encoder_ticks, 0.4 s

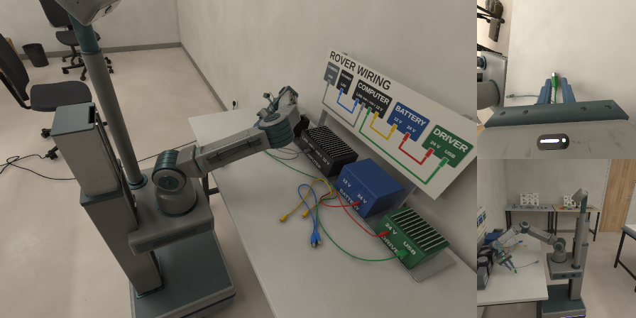R joints 21 65 75 84 -29 88 -52, 496 228 853, -54 20 -81, 82 31 -47, 19. Torso joints 384. Base. Camera 21 -631 1540, 31 67 -67, 92 -38 4
2286,2792,2903,3000,1719,3053,1458,19,384,0,0,2048

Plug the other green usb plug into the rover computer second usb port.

2295,2791,2902,3018,1718,3040,1459,19,384,0,0,2048
